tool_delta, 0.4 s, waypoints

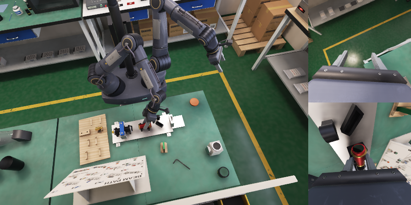R -117 993 410, -41 83 -38, 18 -34 -92, 35. L 344 794 692, 53 84 -11, -33 8 -94, 74. Base. Camera 1049, -5 87 49, 100 6 0

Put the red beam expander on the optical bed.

R501499502499500499490 L500500500 B500500500
